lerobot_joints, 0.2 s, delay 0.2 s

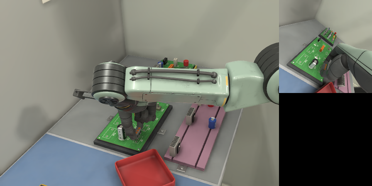R joints -27 19 77 -36 -109 106, 561 111 57, 0 0 -100, 5 -100 0, 12, tips 19 34 148, 21 78 150, 8 54 76, -14 51 67. Torso joints 729. Base. Camera 217 639 603, 43 -71 -56, -87 -48 -7
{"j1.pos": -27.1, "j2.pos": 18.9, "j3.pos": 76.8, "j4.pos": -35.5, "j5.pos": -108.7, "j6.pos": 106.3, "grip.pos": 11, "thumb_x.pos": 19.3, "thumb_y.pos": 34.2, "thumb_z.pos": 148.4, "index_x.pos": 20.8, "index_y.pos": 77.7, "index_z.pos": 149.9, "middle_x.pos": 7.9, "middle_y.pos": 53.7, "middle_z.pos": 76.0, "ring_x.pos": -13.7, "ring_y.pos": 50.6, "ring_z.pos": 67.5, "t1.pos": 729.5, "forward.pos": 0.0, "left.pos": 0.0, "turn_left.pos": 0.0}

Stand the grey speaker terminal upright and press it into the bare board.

{"j1.pos": -27.1, "j2.pos": 19.0, "j3.pos": 75.8, "j4.pos": -35.2, "j5.pos": -108.5, "j6.pos": 107.4, "grip.pos": 0, "thumb_x.pos": 20.4, "thumb_y.pos": 47.0, "thumb_z.pos": 145.5, "index_x.pos": 22.5, "index_y.pos": 65.8, "index_z.pos": 146.5, "middle_x.pos": 7.8, "middle_y.pos": 53.8, "middle_z.pos": 75.9, "ring_x.pos": -13.7, "ring_y.pos": 50.2, "ring_z.pos": 68.3, "t1.pos": 729.5, "forward.pos": 0.0, "left.pos": 0.0, "turn_left.pos": 0.0}
